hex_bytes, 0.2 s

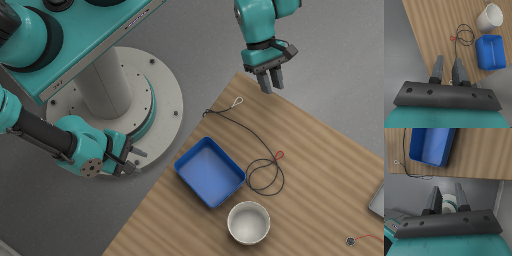R -220 1449 443, 62 79 -4, -36 23 -90, 30. L 108 1428 621, 23 66 -72, -88 -18 -45, 22. Camera 2354, -6 94 34, 100 6 0

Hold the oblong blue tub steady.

7F58188C36E57608A3AF57EE8689098306CD7E3C44
